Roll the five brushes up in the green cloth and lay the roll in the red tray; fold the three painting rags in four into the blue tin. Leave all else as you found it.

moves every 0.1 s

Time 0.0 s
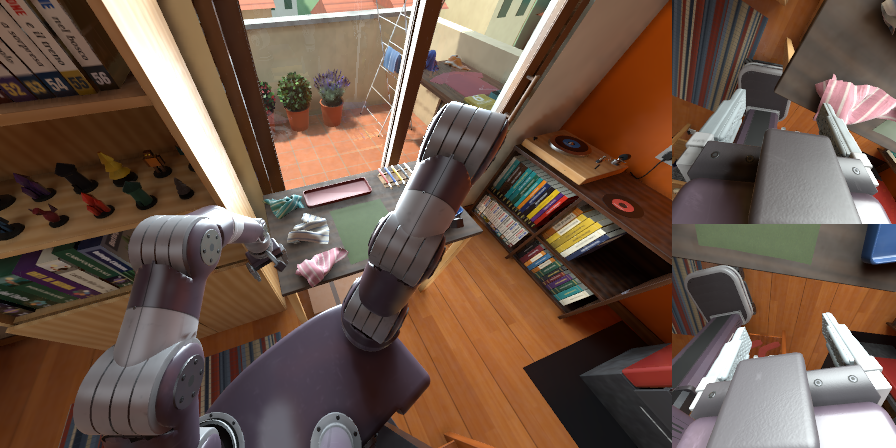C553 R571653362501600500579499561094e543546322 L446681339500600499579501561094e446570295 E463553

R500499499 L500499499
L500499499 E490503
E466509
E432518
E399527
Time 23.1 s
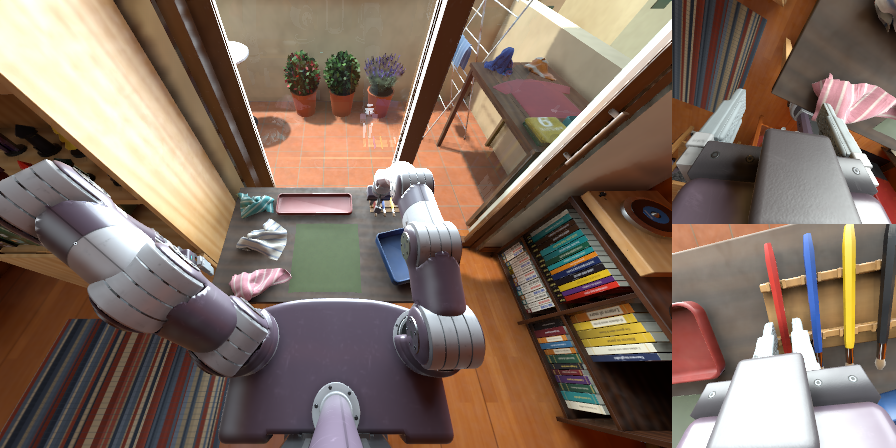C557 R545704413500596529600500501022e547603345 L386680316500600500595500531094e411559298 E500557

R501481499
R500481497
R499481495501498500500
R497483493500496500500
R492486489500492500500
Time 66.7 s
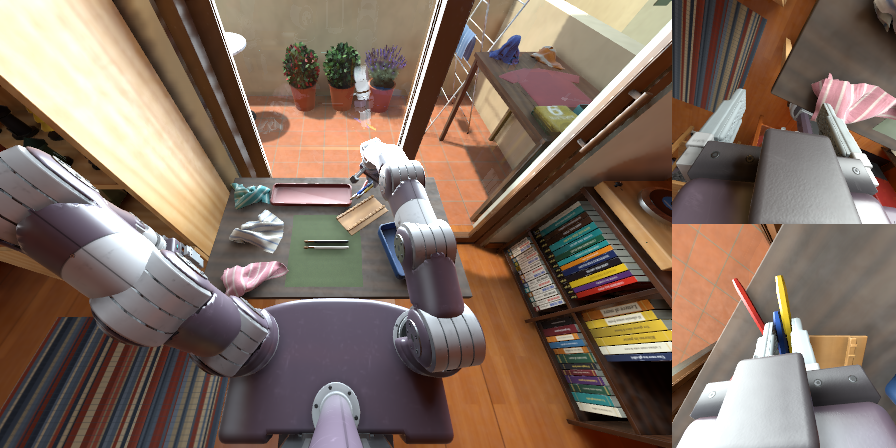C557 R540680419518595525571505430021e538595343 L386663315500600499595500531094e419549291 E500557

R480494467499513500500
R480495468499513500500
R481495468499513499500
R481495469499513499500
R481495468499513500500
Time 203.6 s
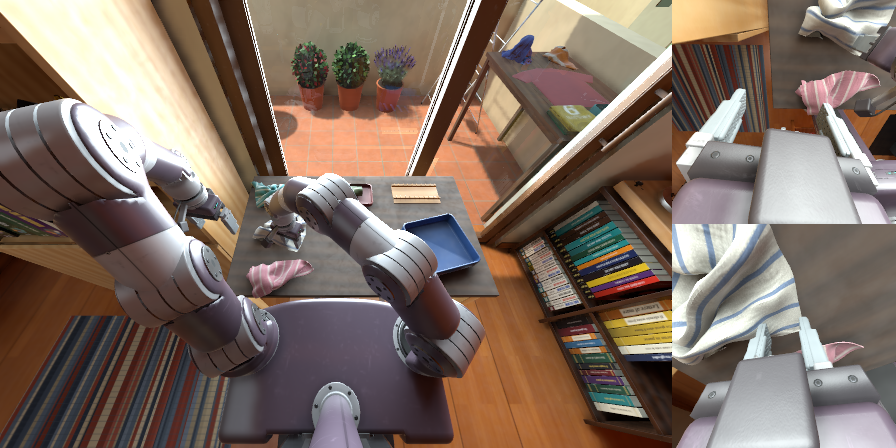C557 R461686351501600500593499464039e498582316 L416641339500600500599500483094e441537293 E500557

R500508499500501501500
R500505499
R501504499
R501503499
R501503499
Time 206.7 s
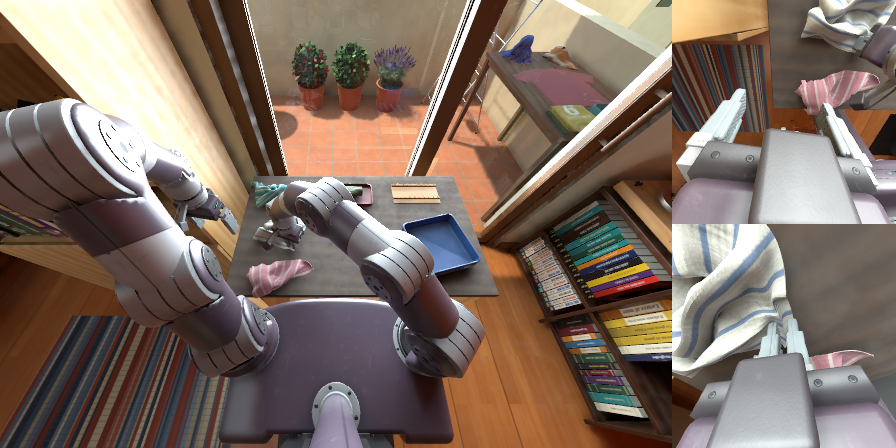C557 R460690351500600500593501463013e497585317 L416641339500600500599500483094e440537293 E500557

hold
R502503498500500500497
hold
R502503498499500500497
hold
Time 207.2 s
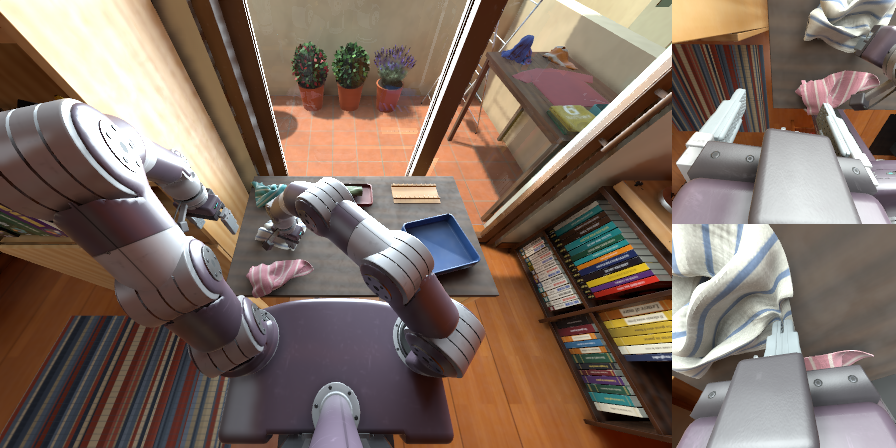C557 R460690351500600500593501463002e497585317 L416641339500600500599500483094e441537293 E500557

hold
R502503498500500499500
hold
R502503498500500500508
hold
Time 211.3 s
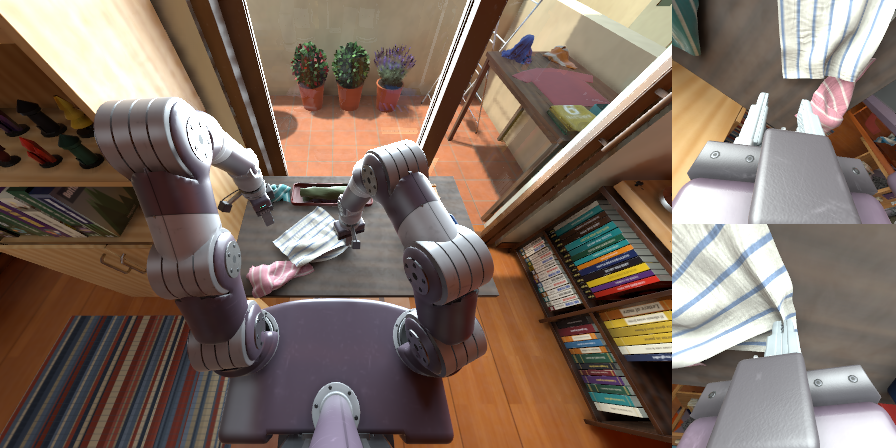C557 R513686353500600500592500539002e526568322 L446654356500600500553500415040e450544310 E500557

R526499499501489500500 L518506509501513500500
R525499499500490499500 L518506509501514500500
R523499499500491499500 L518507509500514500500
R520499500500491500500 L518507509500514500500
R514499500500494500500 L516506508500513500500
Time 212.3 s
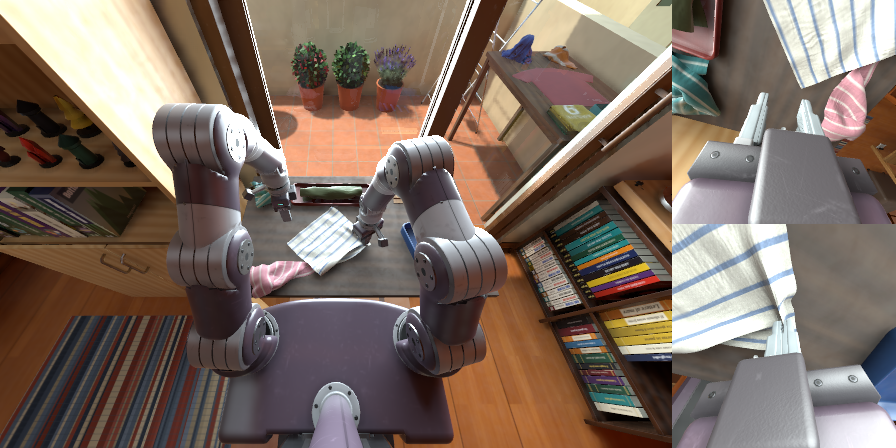C557 R528686353500600500582500558002e535566323 L459660364500600500518500402040e457550317 E500557

R500500499 L501499499
hold
L502500500500501500500
L509504504500507500500
L517507509500514500500
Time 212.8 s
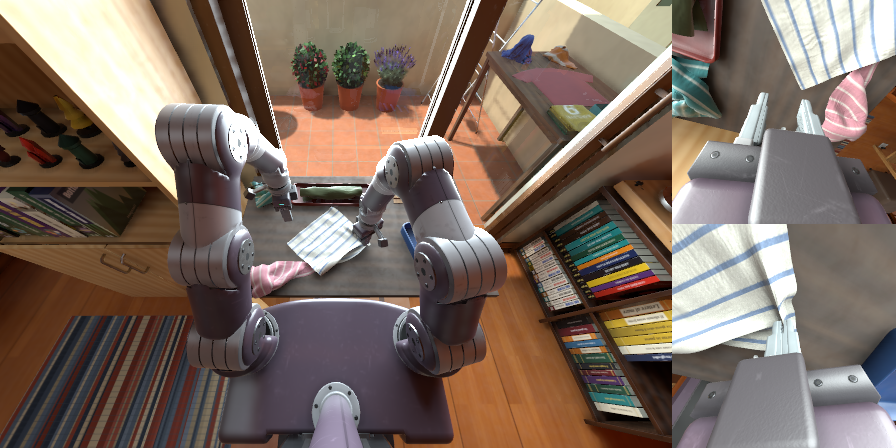C557 R528686353500600500582500558002e535566323 L461660365500600500514500401040e458551319 E500557

L521509512501517500500
L522510512501517500500
R500499499 L522510511500517500500
L522509511500517500500
L522509512501518500500
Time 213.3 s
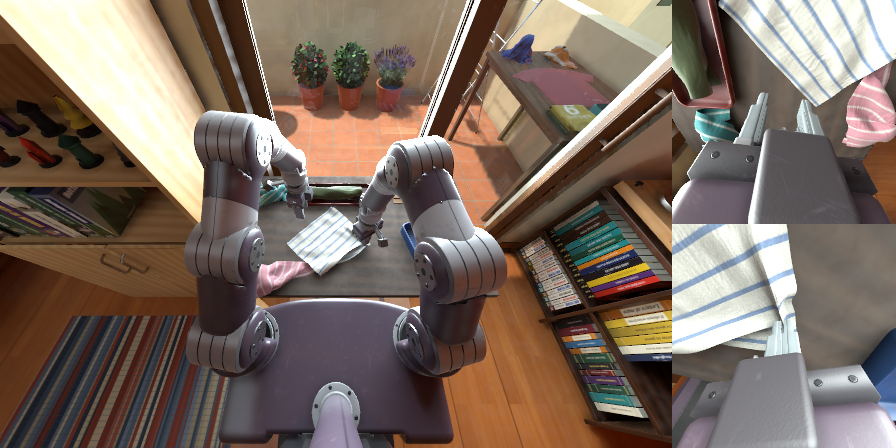C557 R527686353500600500582500558002e535566323 L472666371500600499483499401040e464557324 E500557

L522510512501517500500
L522510512501517500500
L522510512501517499500
L522509512500517499500
L522509511500517500500
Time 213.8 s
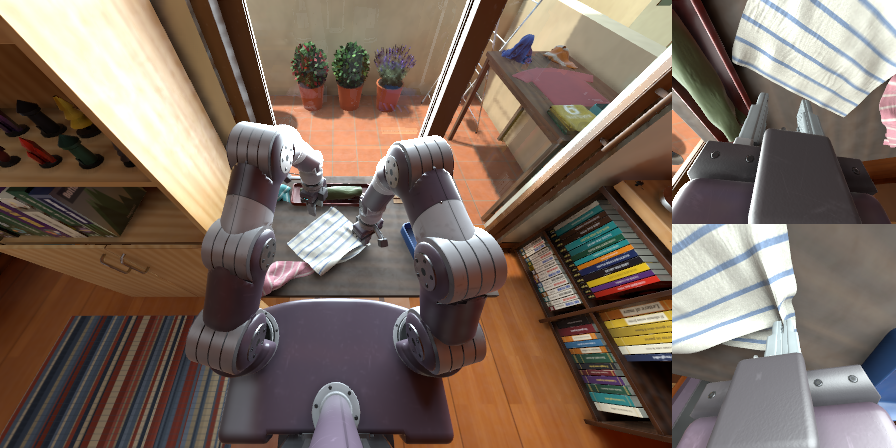C557 R527686353500600500582500558002e535566323 L483671378500600500453500412040e471565329 E500557

L521510511501517500500
L521510512501517500500
L519509511501516499500
L517507509500514499500
L512504506500509500500
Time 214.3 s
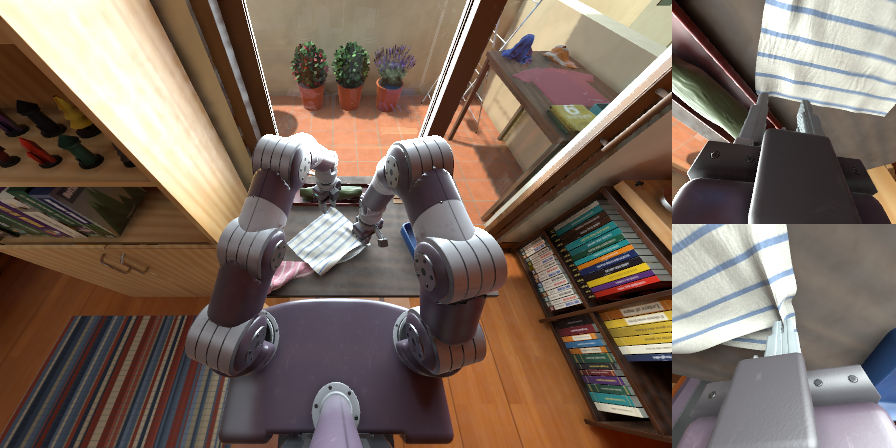C557 R527686353500600500582500558002e535566323 L494677384500600500429500429040e477575333 E500557

L507502503501505500500
hold
hold
hold
L500500499500500500500
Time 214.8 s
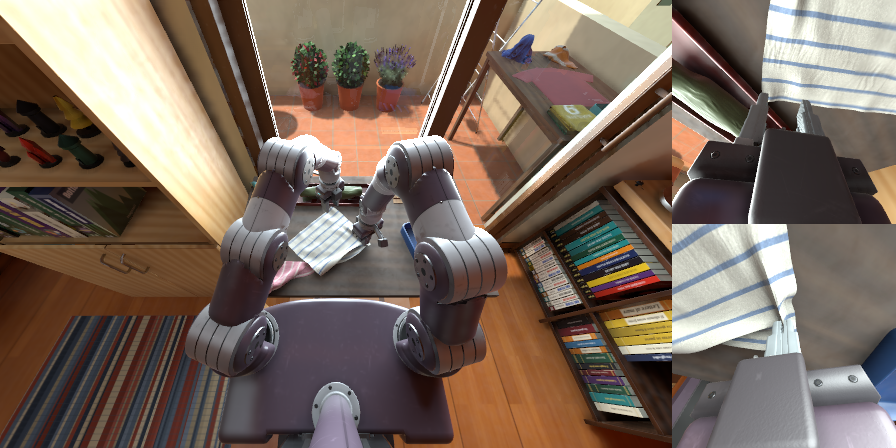C557 R527686353500600500582500558002e535566323 L496677385500600500426500432040e478576334 E500557

R500499499
R502499496500498500500 L503502498
R505499493500497500500 L506504497500499500500
R506499492500496500500 L508506497500498500500
R507499492500496500500 L508506497500498500500
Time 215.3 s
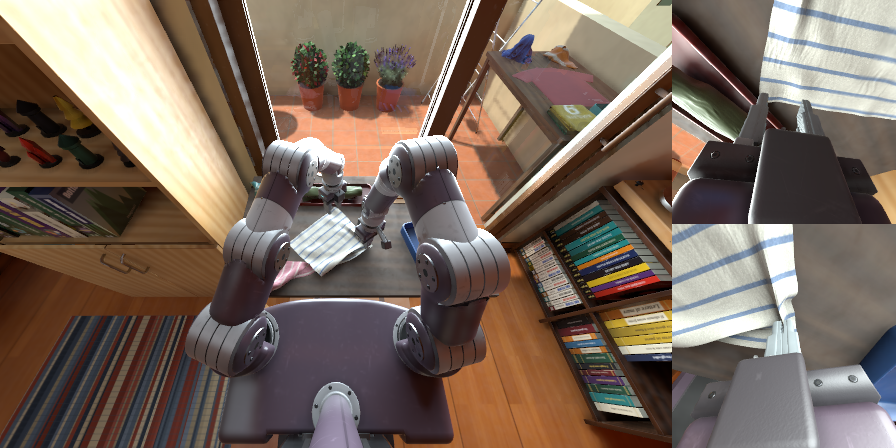C557 R529686350500600500579500562002e536566322 L498680384500600500427500431040e480577334 E500557

R507499492500496500500 L507506496500498500500
R506499492500496500500 L507506496
R505499492500496500500 L507506496500498499500
R505500492500496500500 L507505497
R504499495 L504503498
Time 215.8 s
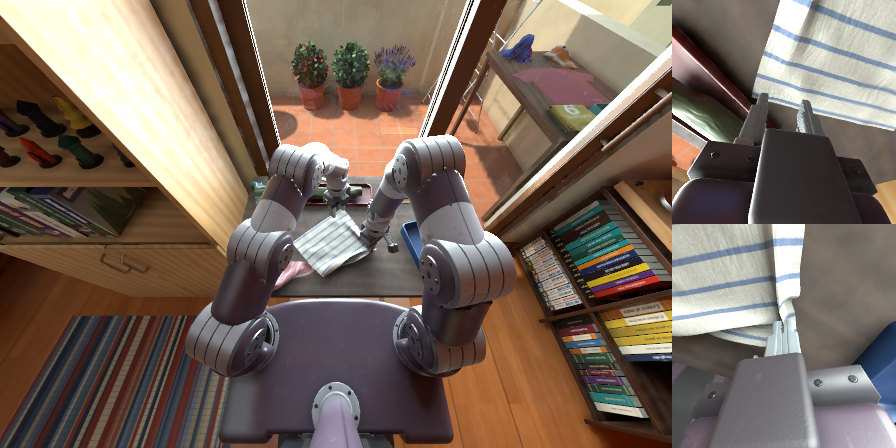C557 R533686347500600500574500567002e538564321 L502683383501600500429500429040e482580334 E500557

R502499498500499500500
L500499499
hold
R499499499
hold
R499499499 L499499499
R499499499
hold
R499499499 L499499499
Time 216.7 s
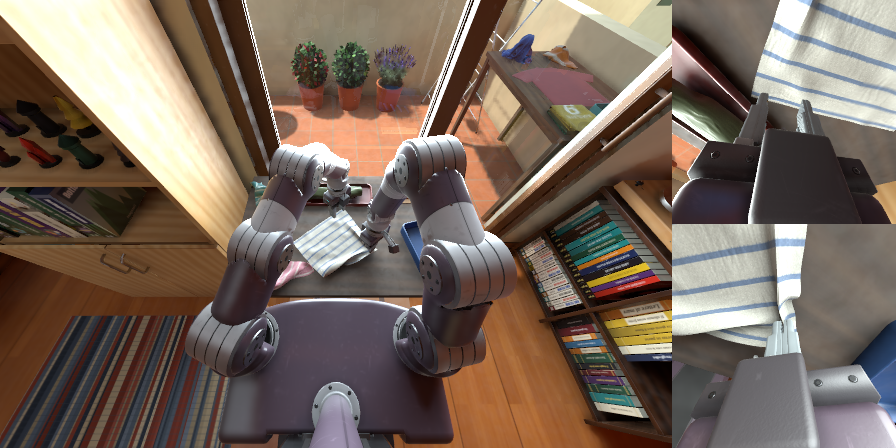C557 R533686347500600500574500567002e538564321 L502683383501600500429500429040e482580334 E500557

hold
hold
hold
L502504502501504500500
L505509506501508500500
L506511506500509500500
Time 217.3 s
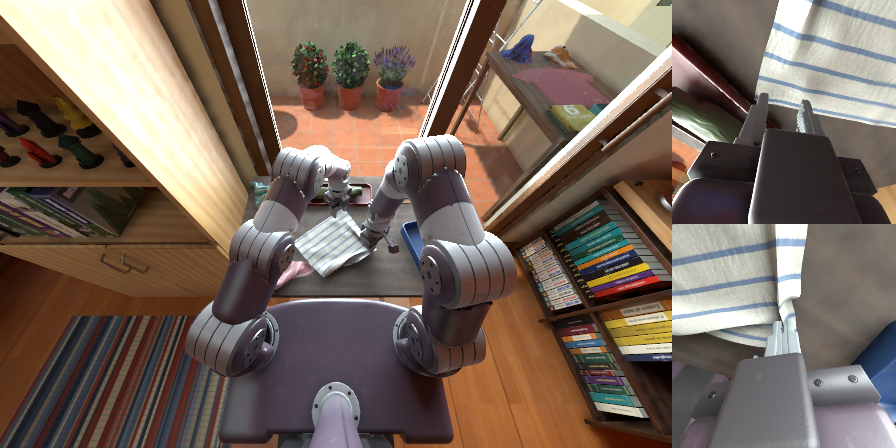C557 R532686347500600500574500567002e538564321 L503686385501600500424501435040e483583335 E500557

L505510506500509500500
L503508504500506500500
L502506502501503500500
L501504500501501500500
L500504499
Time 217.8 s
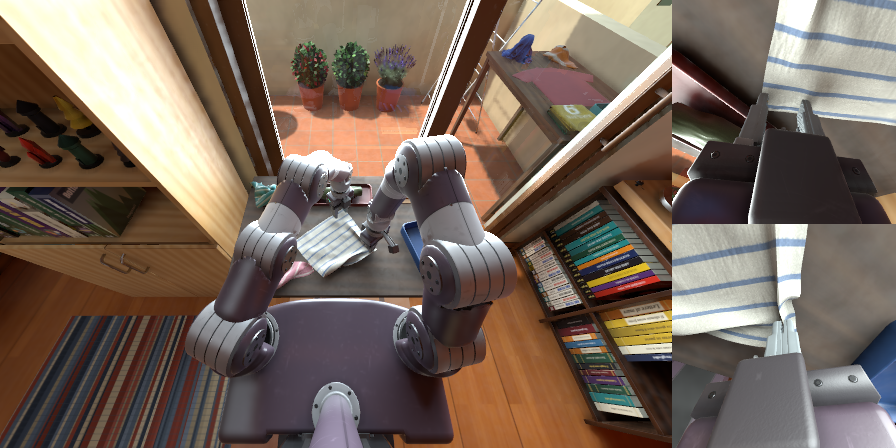C557 R532686347500600500574500567002e538564321 L505690386500600500420500441040e484588336 E500557

L500504499
L500503499
L500502499
L499502499500500500497
L499502499500500500509
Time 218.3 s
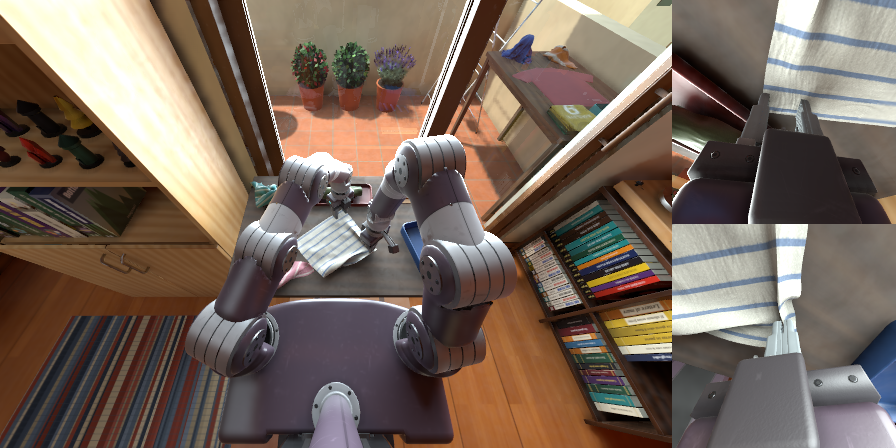C557 R532686347500600500574500567002e538564321 L505691387500600500420500441037e484589337 E500557

hold
hold
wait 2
L500502499500500500497
hold
L499502499500500499497
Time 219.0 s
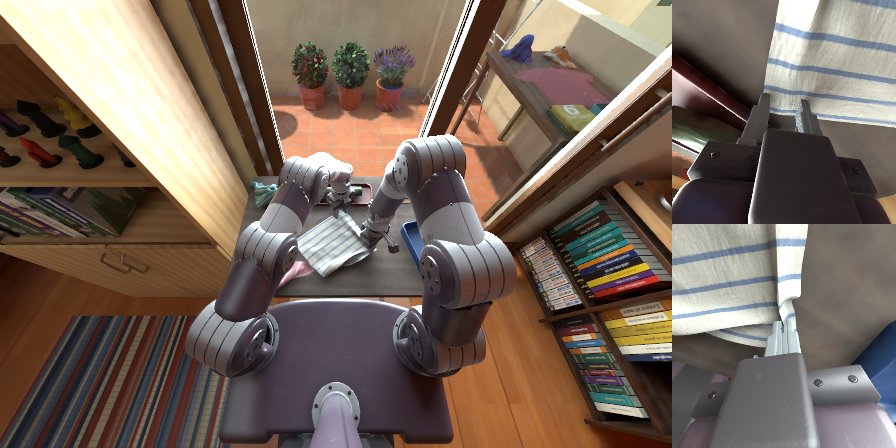C557 R532686347500600500574500567002e538564321 L505691387500600500420500441033e484590337 E500557

hold
L499502499500500500497
hold
L500502499500500500497
hold
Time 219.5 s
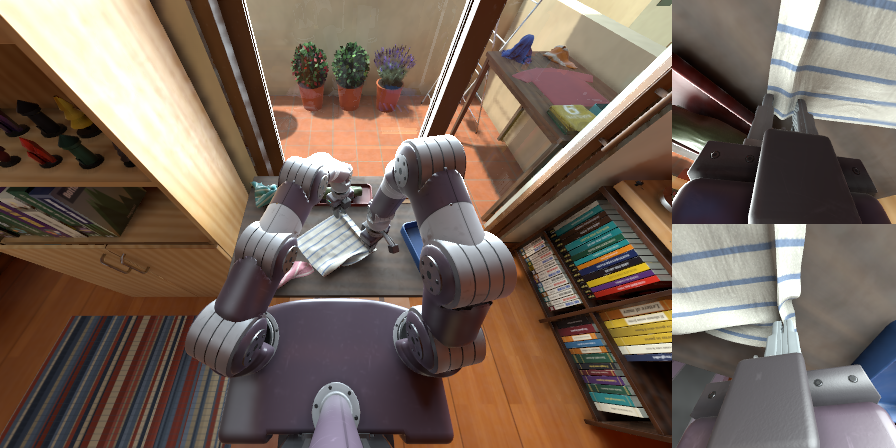C557 R532686347500600500574500567002e538564321 L505691387500600500420500441027e484590337 E500557

L500502499500500500497
hold
L500502499500500500497
hold
L499502498500500499497
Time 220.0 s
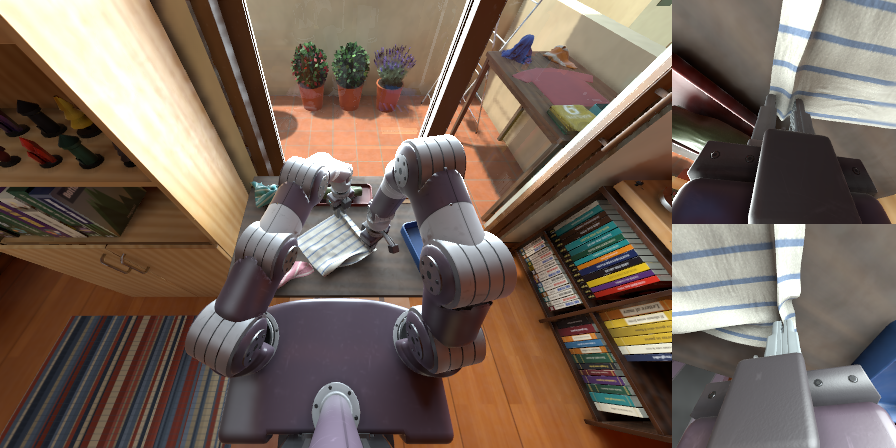C557 R532686347500600500574500567002e538564321 L505691387500600500420500441019e484590337 E500557

hold
L499502499500500500497
hold
L500502499500500500497
hold
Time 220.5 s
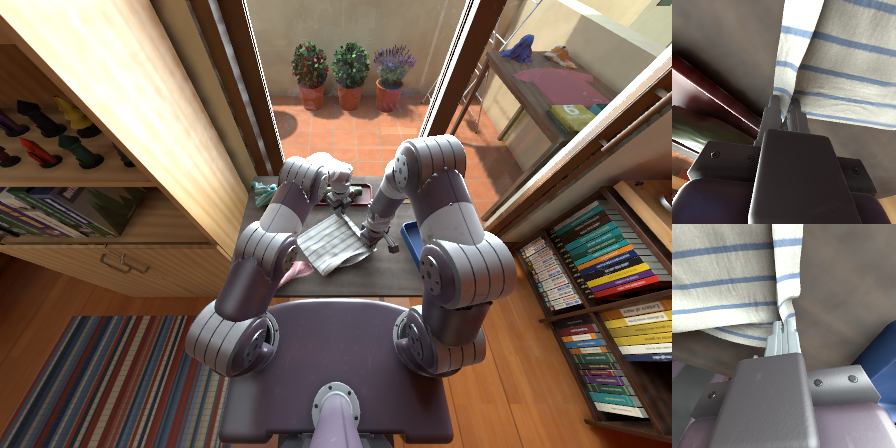C557 R532686347500600500574500567002e538564321 L505691387500600500420500441013e484590337 E500557

L499502499500500500497
hold
L499502498500500500497
hold
L500502499500500500497
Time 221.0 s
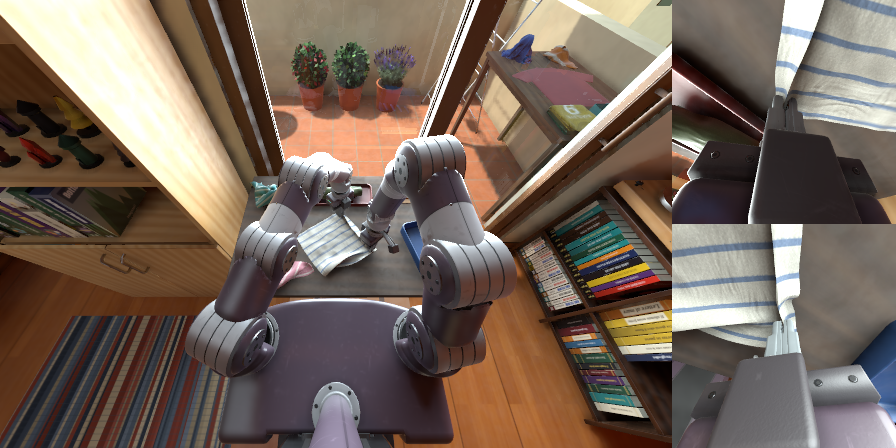C557 R532686347500600500574500567002e538564321 L505691387500600500420500441003e484590337 E500557

hold
hold
hold
hold
L499502499500500500508
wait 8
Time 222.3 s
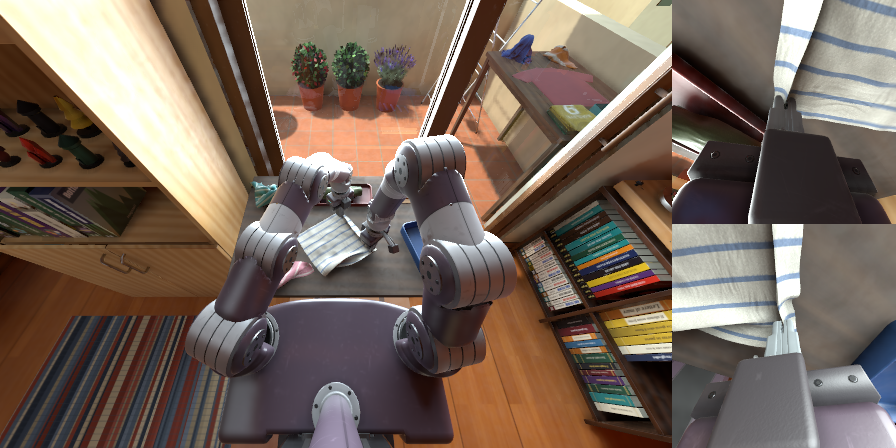C557 R532686347500600500574500567002e538564321 L505691387500600500420500441003e484590337 E500557

L500502499500500500504
hold
hold
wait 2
R501496500 L498496497500499499500
R502493501500501500500 L496489496500498499500
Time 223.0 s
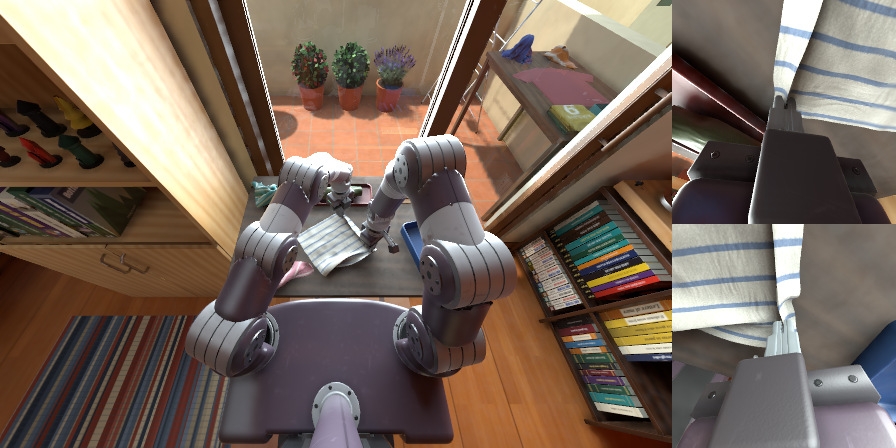C557 R533686347500600500574500567002e538564321 L504691386500600500420500440003e484589337 E500557

R502492502500502500500 L496484497501497500500
R501492501 L496484496500496501500
R502491502 L496484495500496500500
R502490503500499500500 L495483495500495500500
R503487504500495500500 L493483494500492500500
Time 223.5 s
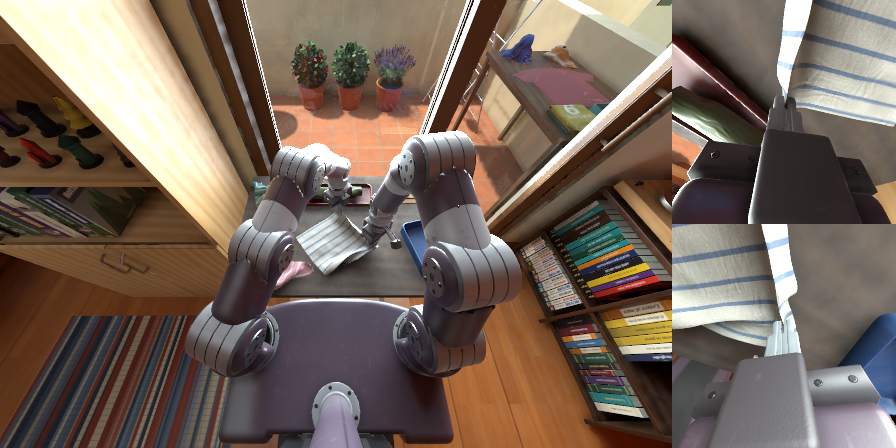C557 R534681348500600500575500566002e539561319 L502683385500600501424501435003e482581334 E500557

R504485505500491500500 L491483493499490500500
R504483507500489500500 L491482491499488500500
R504482508500488500500 L491481491500487500500
R505482508500487500500 L490481491500487500500
R505482507500487500500 L490482491500488500500
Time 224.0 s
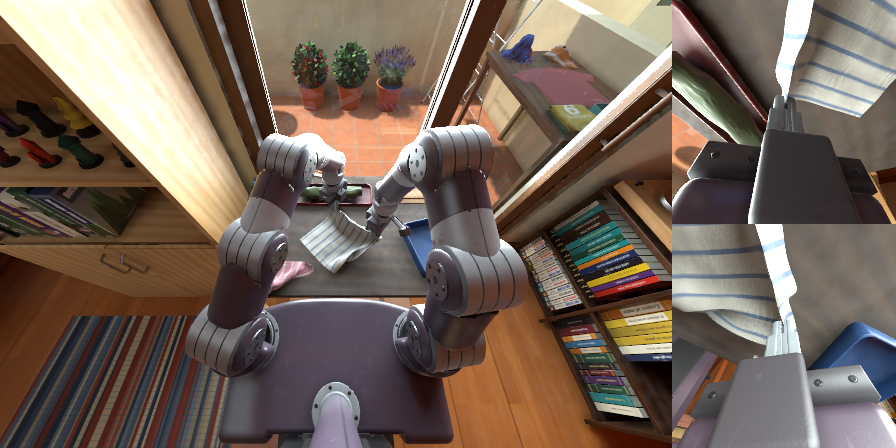C557 R536673352500600500561500580002e542556316 L498674381500600501440501420003e479571331 E500557

R504483507500488500500 L491483491499488500500
R503485506500489500500 L493485492499489500500
R502490504500492500500 L495489494500492500500
R501494502 L497494497500496500500
R501497501501498499500 L498497498
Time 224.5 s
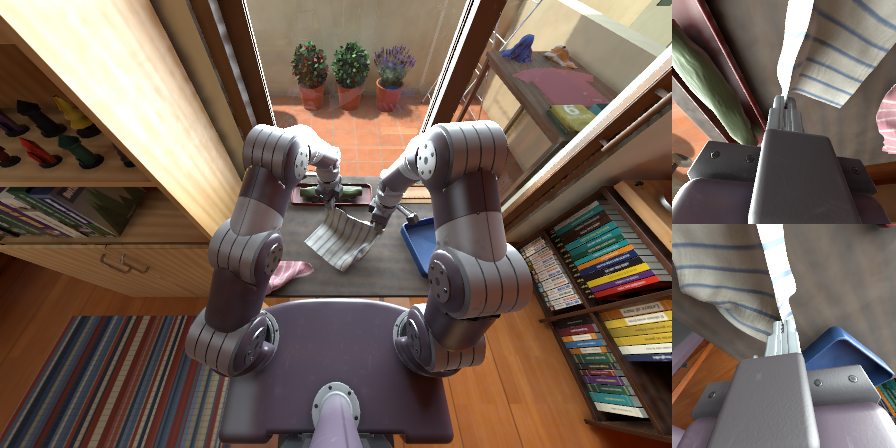C557 R538667355499600500547500588002e543554314 L495667378500600500453500412003e477565327 E500557

hold
R500499499500500500500
hold
hold
hold
hold
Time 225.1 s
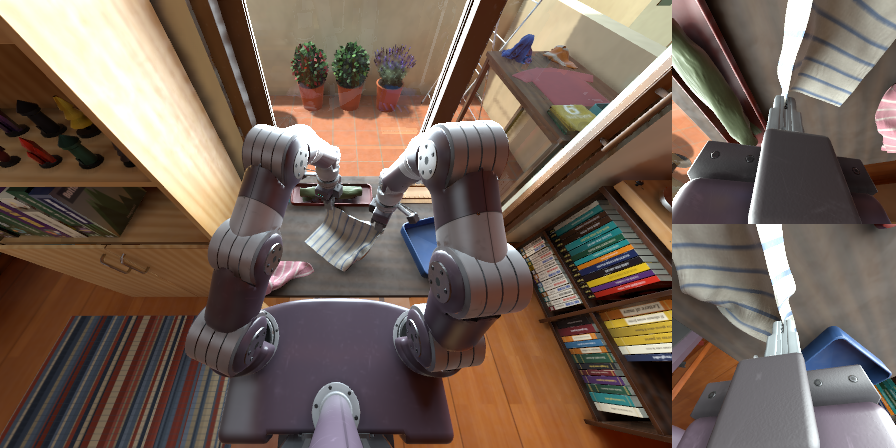C557 R538666355500600500547500588002e543553314 L495667378500600500453500412003e477565327 E500557

R499496499e500496502 L500496499e501497501
R499489499e500490502 L500490499e501491501
R499482499e500483501 L499482499e500484501
R500477498e500479500 L499477499e500479500
R500472498e500475499 L499471499e500475500
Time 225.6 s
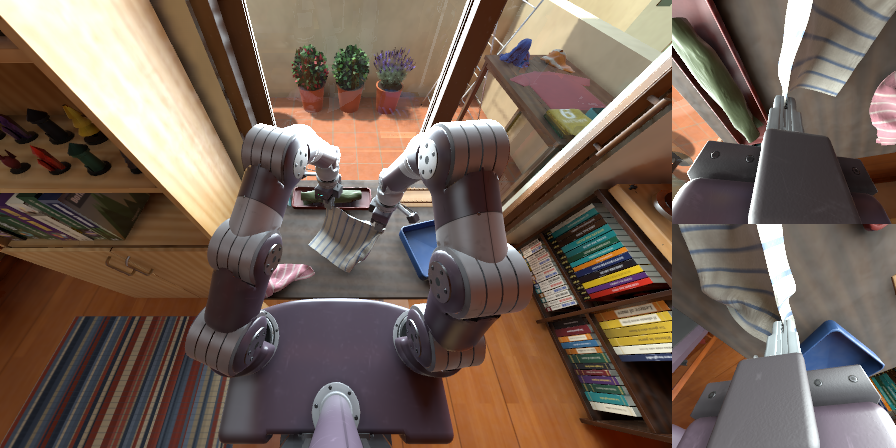C557 R538666355500600500547500588002e543554313 L495667378501600500453500412003e476566327 E500557

R500471499e500475499 L500471499e500475499
R500475499e500477500 L500475499e500478500
R500478499e500480501 L500478499e501480501
R499477499e500479501 L500477499e500479501
R499477499e500479501 L499478499e500479501
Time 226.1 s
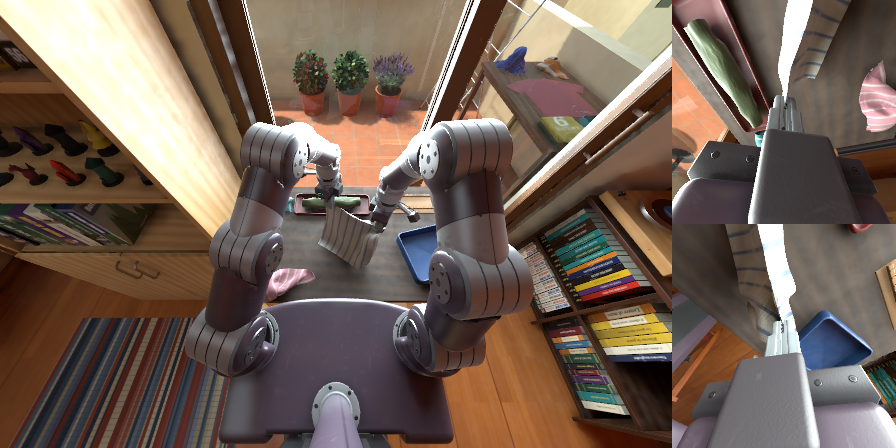C557 R538665355500600500547500588002e543553313 L495665378500600500453500412003e476565327 E500557

R499478499e500479502 L499478499e500479501
R500477499e500479501 L499477499e500479501
R500478499e500479501 L500478499e501479501
R500479499e500479503 L500479499e501480502
R500483499e500481505 L500483499e501482503
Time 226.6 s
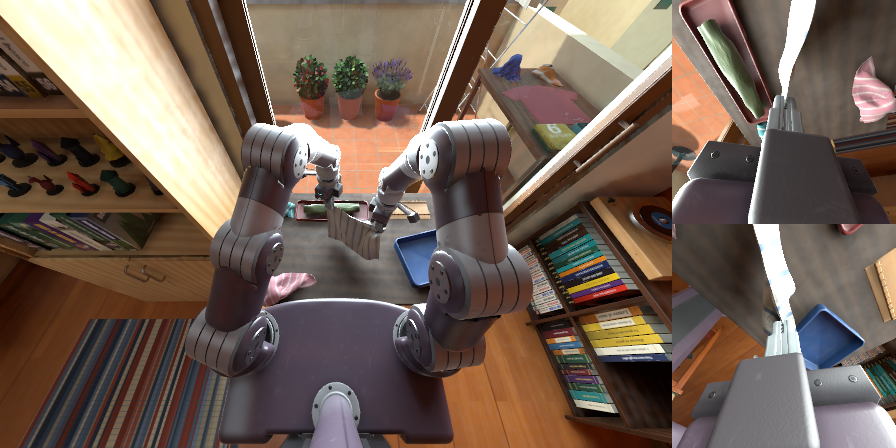C557 R538665355500600500547500588002e543554313 L495666378500600500453500412003e476565327 E500557

R499489499e500488504 L500489499e501488502
hold
L499498499
L499498499
R500498499
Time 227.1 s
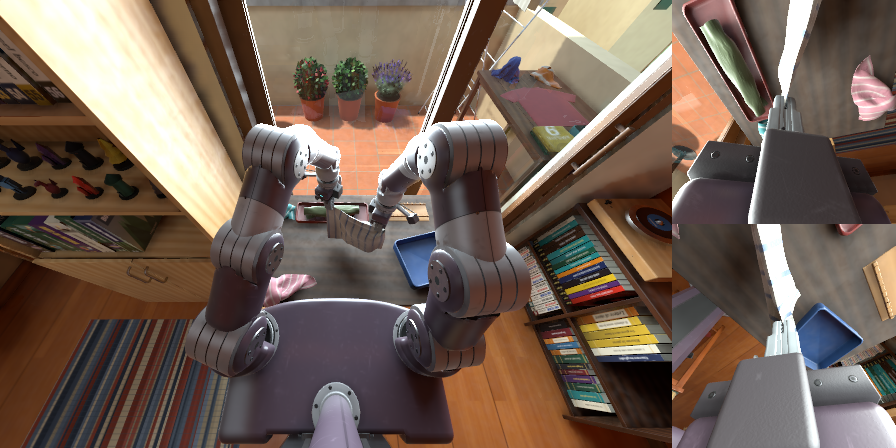C557 R538667355500600500547500588002e543553314 L495668378500600500453500412003e477565327 E500557

hold
hold
hold
hold
hold
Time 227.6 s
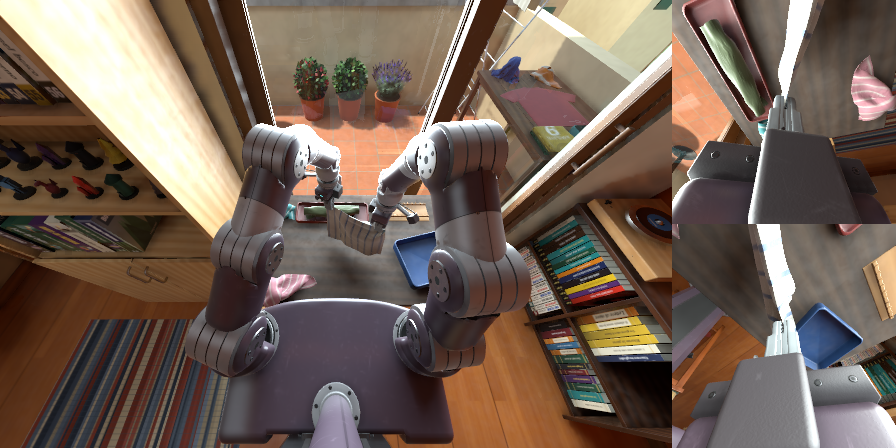C557 R538667355500600500547500588002e543553314 L495668378500600500453500412003e477565327 E500557

R500499500500499500500 L499498498500499500500
R500497505500494500500 L498497496500494500500
R501496511500490500500 L496496494500489500500
R501495514500487500500 L495496493500487500500
R501495515500487500500 L495496493500487500500
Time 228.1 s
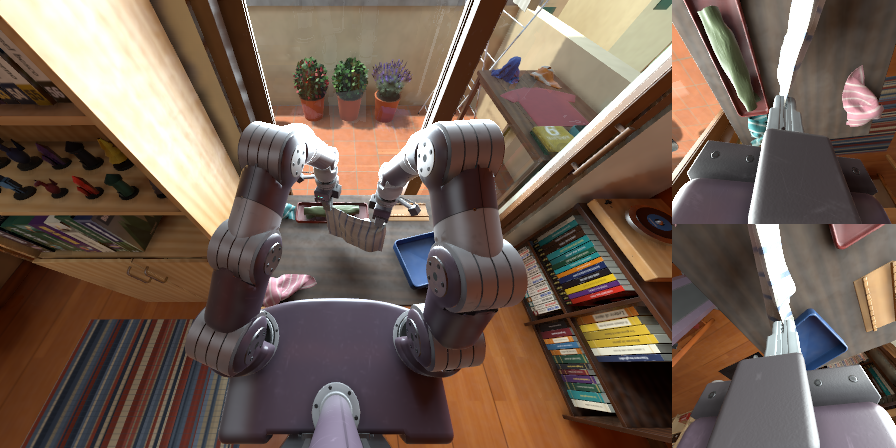C557 R538665360500600500533501594002e543554316 L493666376500600500467500406003e476563326 E500557

R501495515501487500500 L495495493500487501500
R501495515501487500500 L495495492499486501500
R501495514501486500500 L496495492500486500500
R501496514500486500500 L495495492500487500500
R501496513500488500500 L495496493500488500500
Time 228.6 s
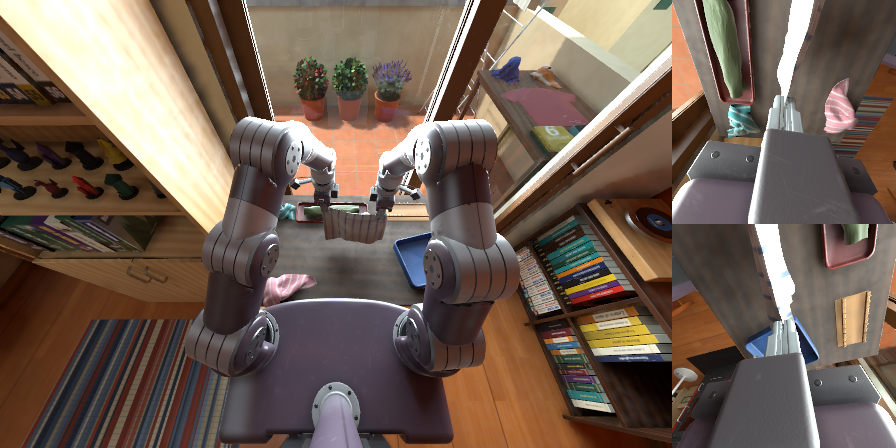C557 R539663369500600500509500600002e544557319 L491664372500600500491500400003e475560324 E500557

R500496512500490500500 L496496494500489500500
R500497508501493500500 L497497496500493500500
R500498504501496500500 L499498497500496500500
R500498501501498500500
R500499499500499500500
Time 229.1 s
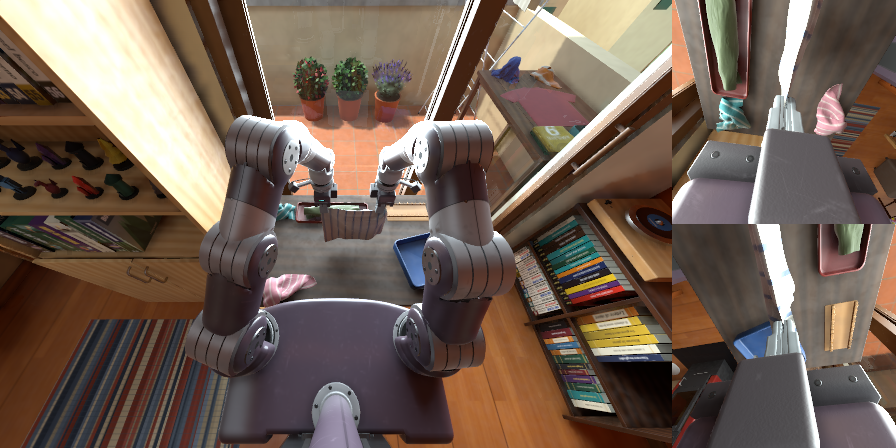C557 R539662372500600501500499600002e544558321 L490664371500600500501500400003e474558323 E500557

L499499499
L499499499
hold
hold
hold
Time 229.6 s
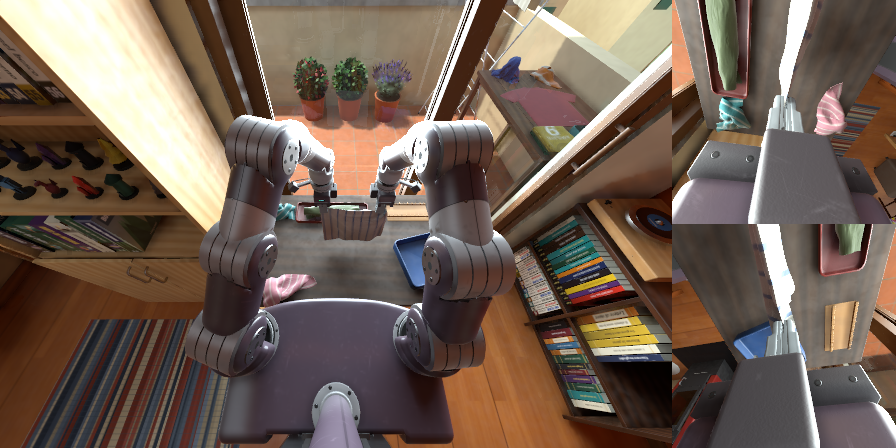C557 R539663372500600500499500600002e544558321 L490664371500600500501500400003e474558323 E500557

hold
hold
hold
hold
hold
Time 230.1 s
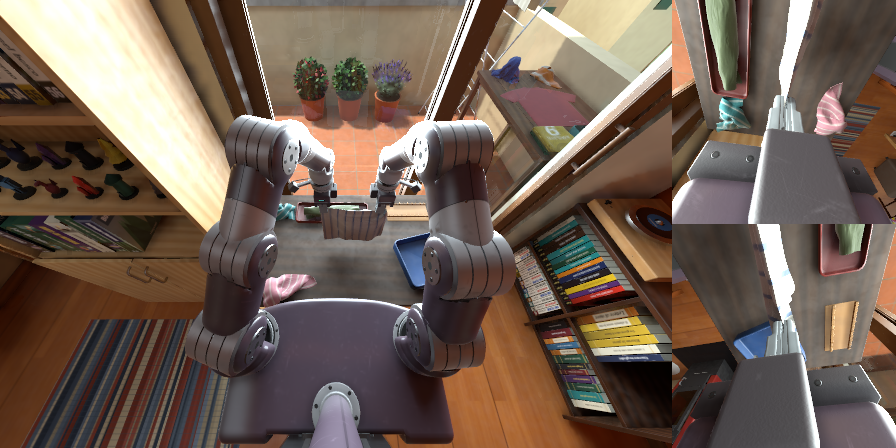C557 R539663372500600500499500600002e544558321 L490664371500600500501500400003e474558323 E500557

hold
hold
hold
hold
hold
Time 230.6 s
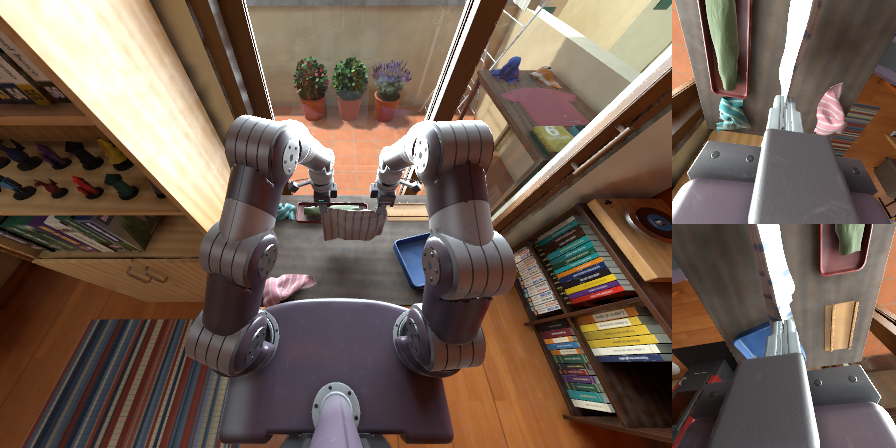C557 R539663372500600500499500600002e544558321 L490664371500600500501500400003e474558323 E500557

hold
hold
hold
R500500507 L500501507
R500502515 L500502515
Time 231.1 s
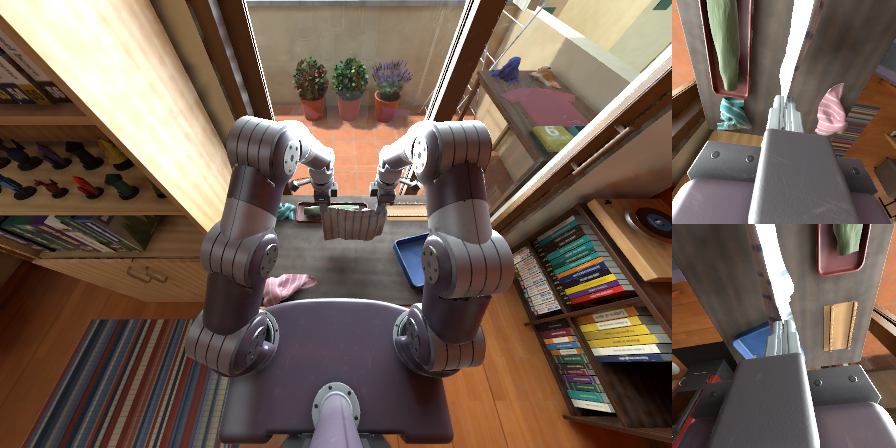C557 R540663374500600500499500600002e544559322 L490664373500600500501500400003e474559324 E500557

R500504520 L499503520
R499504520 L499503520
R499503517 L499503517
R500503514 L500504514
R500504510 L500504510
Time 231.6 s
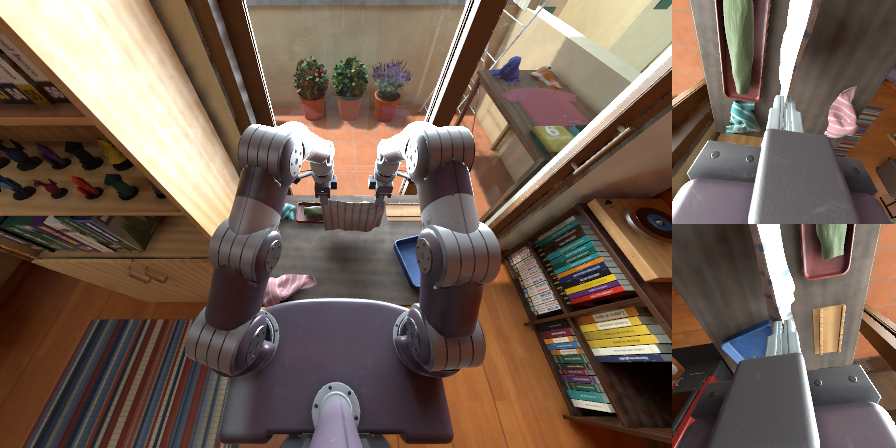C557 R540665383500600500499500600002e544565328 L490666382500600500501500400003e474566329 E500557

R500505507 L500505507
R499506503 L500506503
R499506499 L500507499
R500507494 L499508494
R500508490 L499508490
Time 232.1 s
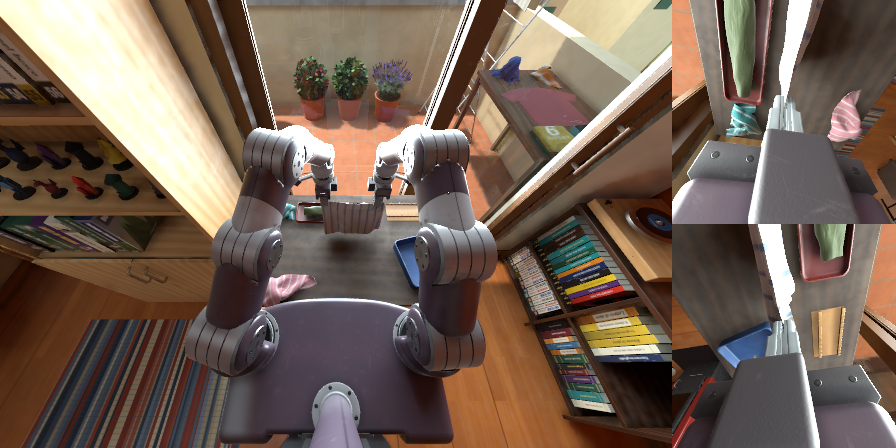C557 R540669383500600500499500600002e544568329 L490670383500600500501500400003e474569330 E500557

R500508487 L500508487
R499508485 L500508485
R500509484 L500509485
R500510484 L499510484
R500511483 L499511483
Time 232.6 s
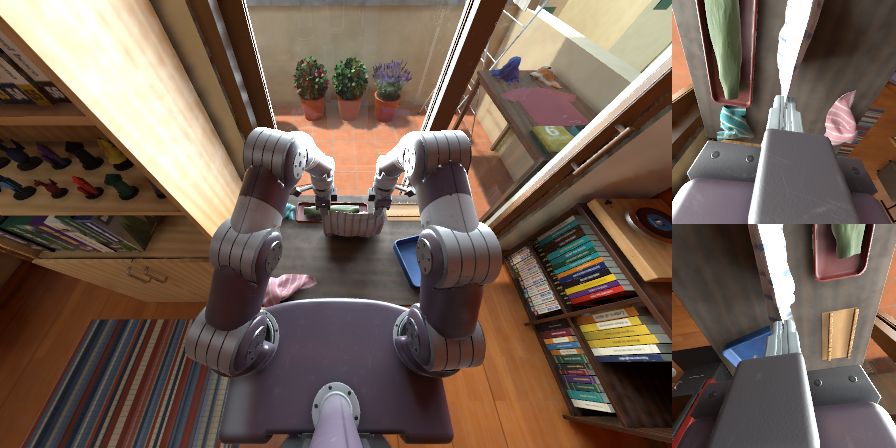C557 R540675376500600500499500600002e544567328 L490676376500600500501500400003e475568329 E500557

R499512481 L499512481
R499512480 L500512480
R500512480 L500513480
R500513479 L500513480
R500513479 L500513480
